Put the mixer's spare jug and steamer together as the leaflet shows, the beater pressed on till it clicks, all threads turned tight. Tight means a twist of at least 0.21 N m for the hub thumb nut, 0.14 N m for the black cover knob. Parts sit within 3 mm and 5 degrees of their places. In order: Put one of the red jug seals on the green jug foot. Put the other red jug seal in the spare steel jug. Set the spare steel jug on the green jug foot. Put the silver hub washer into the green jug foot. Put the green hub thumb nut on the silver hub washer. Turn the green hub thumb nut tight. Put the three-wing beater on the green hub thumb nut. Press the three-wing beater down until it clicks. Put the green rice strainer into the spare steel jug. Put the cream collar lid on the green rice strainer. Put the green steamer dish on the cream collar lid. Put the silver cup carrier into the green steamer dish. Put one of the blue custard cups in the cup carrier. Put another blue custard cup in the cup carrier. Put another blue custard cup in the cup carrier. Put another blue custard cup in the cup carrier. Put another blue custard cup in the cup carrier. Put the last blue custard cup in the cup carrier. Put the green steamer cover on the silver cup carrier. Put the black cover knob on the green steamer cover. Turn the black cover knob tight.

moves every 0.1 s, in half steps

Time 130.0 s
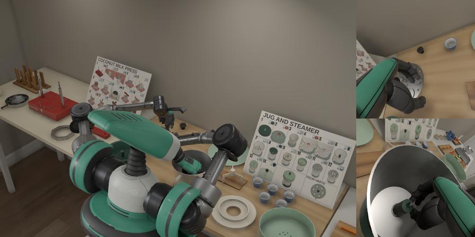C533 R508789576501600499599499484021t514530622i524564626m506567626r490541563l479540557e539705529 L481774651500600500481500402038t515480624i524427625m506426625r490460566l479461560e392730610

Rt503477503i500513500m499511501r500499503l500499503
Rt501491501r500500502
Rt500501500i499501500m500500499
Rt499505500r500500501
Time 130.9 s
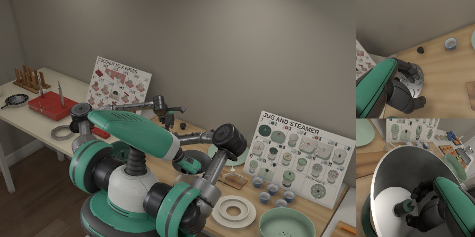C533 R508789576501600500599499485035t515522624i524571626m506572626r490540566l478539559e539705529 L481774651500600500481500402038t515480624i524427625m506426625r490460566l479461560e393730610

R499500512502482502500
R496500522504470502500
R495498524502464502500
R496500518500454500500
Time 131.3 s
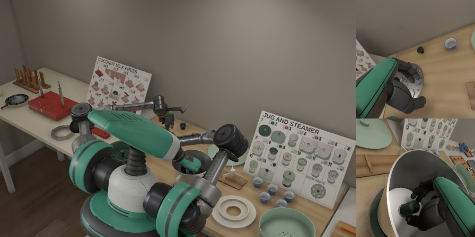C533 R508789580500600500600500506034t515523625i524571626m506572626r490540566l478539559e540705528 L481774651500600500481500402038t515480624i524427625m506426625r490460566l479461560e393730610

R497500510502428500500e525486470
R498500502502404500500e544478448
R500498498502390500500
R500498498502388500500e564494424
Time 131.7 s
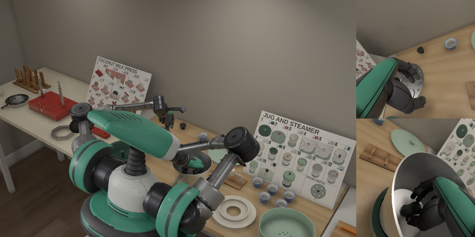C533 R507790581500600501574500567034t515523625i524571626m506572626r490540566l478539559e548702520 L481774651500600500481500402038t515480624i524427625m506426625r490460566l479461560e393730610

R498500498502388500500
R498500498502402500500e554506425
R500500498502442500500
R500498500502478500500
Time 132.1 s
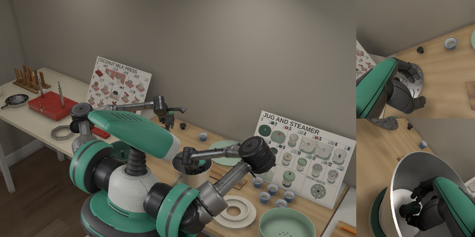C533 R507790581500600501527499596034t515523625i524571626m506572626r490540566l478539559e558703506 L482774651500600500481500402038t515480624i524427625m506426625r490460566l479461560e393730610

R498498500
hold
hold
R498500496
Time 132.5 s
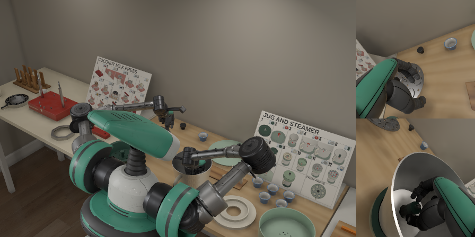C533 R507789581500600501527499596034t515523625i524571626m506572626r490540566l478539559e558703506 L481774651500600500481500402038t515480624i524427625m506426625r490460566l479461560e393730610

Rt500505500i500495500m500495500
R498500496t500506500i500494500m500494500
Rt500506500i500494500m500494500
Rt500501500i500494500m500494500
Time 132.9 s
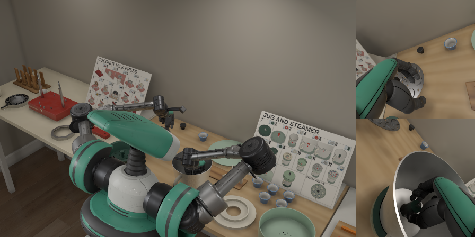C533 R507790581500600501527499596024t515527625i524565626m507566626r490540566l478539559e559703506 L481774651500600500481500402038t515480624i524427625m506426625r490460566l479461560e393730610

Ri500494500m500499500
Rt500504499i500498499m500497499
Rt501519494i498493497m499491496r500500498l501501499
Rt503530489i498488495m499486494r500500497l501500497
R500498500t503528490r500500497l501500497
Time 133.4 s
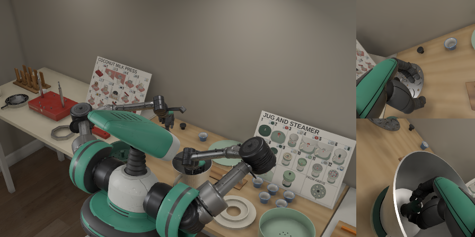C533 R507790581500600501527499596020t515529624i524562625m506565626r490540564l479539558e559703506 L481774651500600500481500402038t515480624i524427625m506426625r490460566l479461560e393730610

Ri498488496r500500497
Rr500500497l501500497
Rt503528490i497487496r500500497
Rt503528489m500486494r500500497l500500498
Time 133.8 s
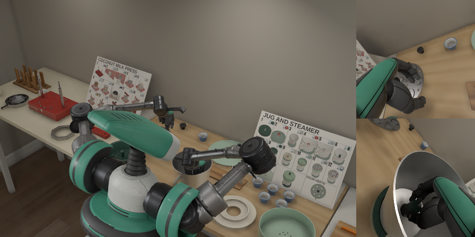C533 R507790581500600501527499596020t515529624i524562625m506564625r490540561l479539555e559703506 L481774651500600500481500402038t515480624i524427625m506426625r490460566l479461560e393730610

R500500500498504500500t503529489r500501497l500500498
R500504502498516502500i498487495l500501498
R500508502496528502500r500501498
R500512500496534500500t504532487i498486495m499484493l500501499
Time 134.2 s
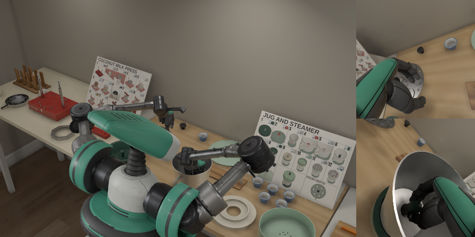C533 R507790581499600500536500593019t513529624i524561625m507565625r490541558l479540552e557703508 L481774651500600500481500402038t515480624i524427625m506426625r490460566l479461560e393730610

R500514500498534500500t506536484i497485494m498483492r500501499l500501499
R500512500498534500500t508537484m498482492
R502510500498534500500t510536484r499501499l500501499
R502510500498536500500t512536484m499481492r499501499
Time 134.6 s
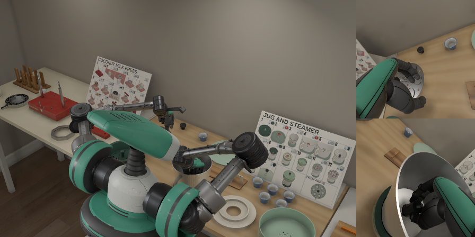C533 R506790581499600500557500582018t508529624i523559624m506565625r490542557l478541551e553703514 L481774651500600500481500402038t515480624i524427625m506426625r490460566l479461560e393730610

R504512500498536500500i498487495
R504512498498536500500t516537484m499480491r500501499
R504510498498532500500
R504510498498520500500t519537484i498489496
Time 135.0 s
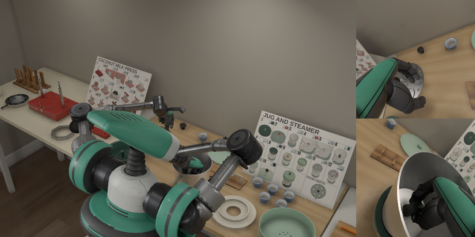C533 R506790582499600500574500567017t505530623i523557624m506565625r490543556l478541551e550704519 L481774651500600500481500402038t515480624i524427625m506426625r490460566l479461560e393730610

hold
R504510496498504500500t522537483
hold
R502510496498498500500t523537483
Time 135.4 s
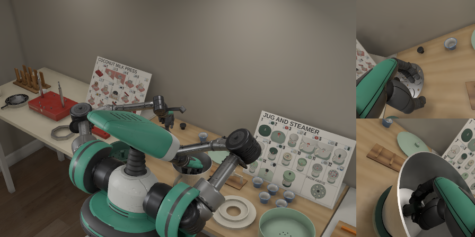C533 R506790582499600500576500565017t505530623i524557624m506565625r490543556l478541551e549704519 L481774651500600500481500402038t515480624i524427625m506426625r490460566l479461560e393730610

R502510496498486500500
R502510496498476500500t524537482e514500485
R502510498498474500500e514498483
R502510498500478502500t522538482i497488495e512500485
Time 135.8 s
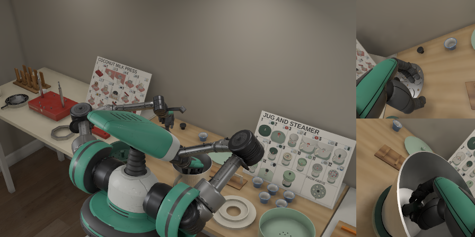C533 R506790581500600500565500576018t510530624i524559624m506565625r490543556l478541551e551703516 L481774651500600500481500402038t515480624i524427625m506426625r490460566l479461560e393730610

R502506500e509502491
R502504500t513526491i498491497m500486495
R500504500498502500500t501506498i500497499m500497499
Rt486487503i501503500m500502500
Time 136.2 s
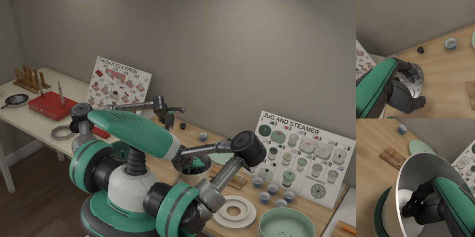C533 R506790582499600500561500579000t526544620i523556624m505563625r490543556l478541551e553704515 L481775651500600500481500402038t515480624i524427625m506426625r490460566l479461560e393730610

Rt486483504i501504501m500504501
Rt490485503i500505501m500504500
Rt490492501i500504501m500503500
Rt495492500i500508501m500506500r500499502l500499501
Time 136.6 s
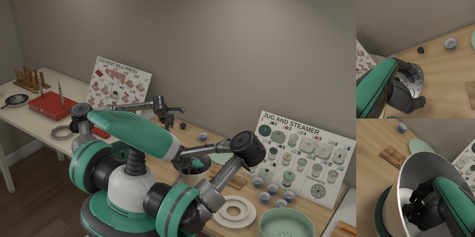C533 R506790581499600500562501579024t514527624i524562625m505568625r490543556l478541551e552704515 L481774651500600500481500402038t515480624i524427625m506426625r490460566l479461560e393730610

Rt499494500i500510500m501506500r500497503l501498505
Rt502497500i500508500m501503500r500498506l500499504
R500500500i500504500m501499500r500499504l500499503
Rt502501501m500498500l500499504
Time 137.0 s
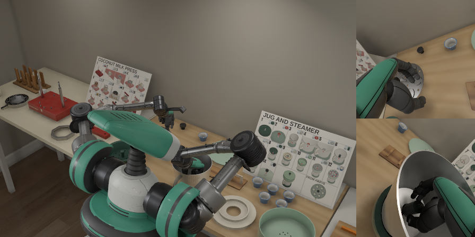C533 R506791581499600500562501579036t514521624i524572625m506573625r490540561l478540555e552704515 L481774651500600500481500402038t515480624i524427625m506426625r490460566l479461560e393730610

Rr500500502l501499504
Rr500500502
Rr500500502
Rr500500502l500500501
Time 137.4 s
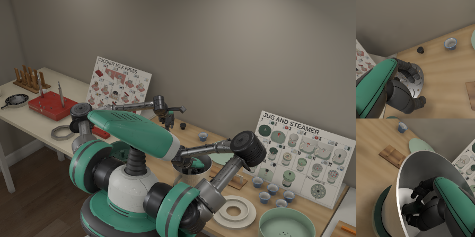C533 R506791581499600499562501579035t515522625i524572625m506572625r490540564l479539559e553704515 L481774651500600500481500402038t515480624i524427625m506426625r490460566l479461560e393730610

R500492500r500500502
R500472500r500500502
R500446500
R498418500e500466466
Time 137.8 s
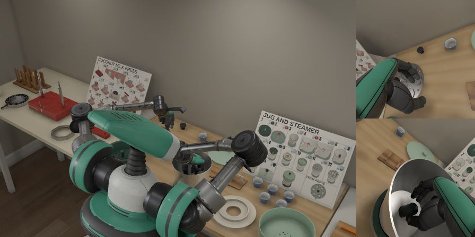C533 R506783581499600500562501579035t515522625i524572625m506572625r490540566l478539560e553702513 L481774651500600500481500402038t515480624i524427625m506426625r490460566l479461560e393730610

R500400500e498462460
R500398500e498466460
R504408498500496500500e502476462
R513430489500490500500
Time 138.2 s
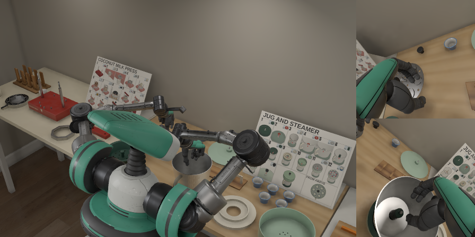C533 R507764581499600500560501580035t515522625i524572625m506572625r490540566l478539560e553695505 L481774651500600500481500402038t515480624i524427625m506426625r490460566l479461560e393730610

R529448477500482500500 L507500495
R548462461500472500500 L522504482
R562468448500466500500 L544504466
R566476445500462500500e552546389 L566508449
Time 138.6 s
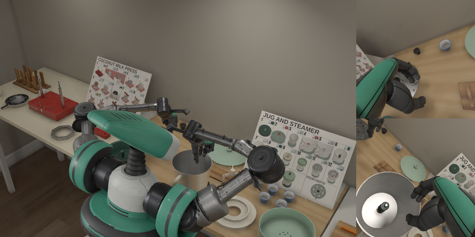C533 R517756573500600500543500590035t515522625i524572625m506572625r490540566l478539560e562699488 L487775647500600500481500402038t515480624i524427625m506426625r490460566l479461560e396730611

R564484446500462500500e542554392 L581512438
R562494450500462500500e535564397 L586514433
R558506450500460500500e524568404 L586514433
R555516452500460500500 L588510433
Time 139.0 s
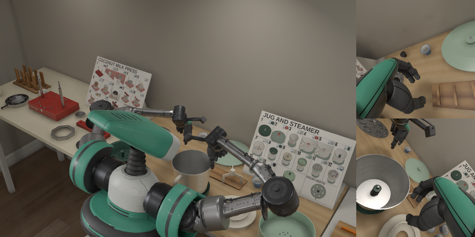C533 R530755562500600500516500599035t515522625i524572625m506572625r490540566l478539560e570711467 L505778633499600500481500402038t515480624i524427625m506426625r490460566l479461560e413729613

R551526453500460500500 L588512431
R549536457500462500500 L588514431e596498486
R544544460500462500500 L588512431e597496478
R540550464500462500500 L588512433e595500472
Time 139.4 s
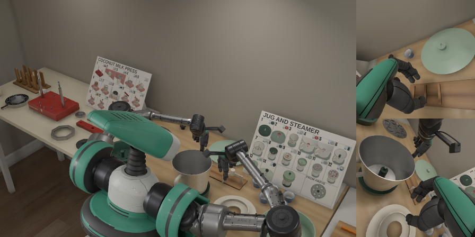C533 R540763554499600500489500599035t515522625i524572625m506572625r490540566l478539560e571725451 L524781619499600500481500402038t515480624i524427625m506426625r490460566l479461560e432729611

R534554467500460498500 L588512433e594506466
R529564471500460498500 L586516431e595508458
R527568477500462500500 L586516431
R522574480500462500500 L583516434
